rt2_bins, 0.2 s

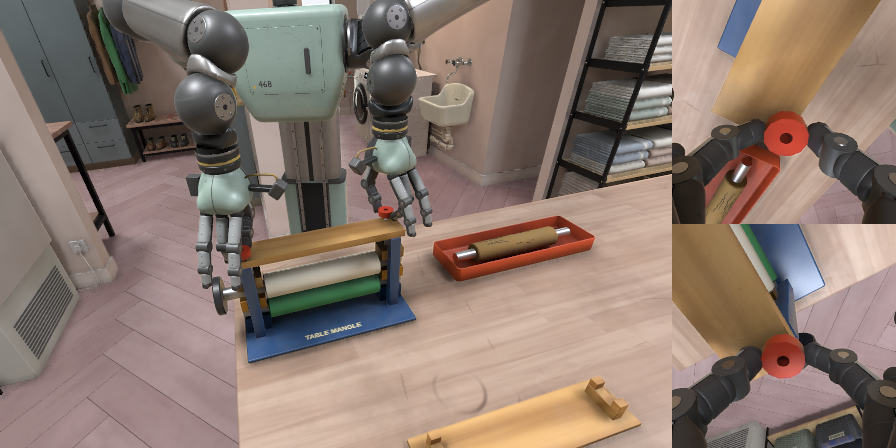R 617 15 216, -1 -1 -100, 100 -4 -1, 25, tips 0 -23 145, 23 78 145, 0 20 147, -23 78 145. L 474 256 213, -1 -1 -100, -67 -74 1, 25, tips 0 23 145, 23 -78 145, 0 -19 146, -23 -78 145. Base. Camera 1071 243 544, -85 -12 -52, -11 99 -5

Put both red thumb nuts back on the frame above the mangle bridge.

0 128 129 128 129 126 207 206 128 127 128 128 128 128 128 128 128 128 128 128 127 129 128 128 128 207 205 128 129 127 128 128 128 128 127 129 128 128 128 128 128 128
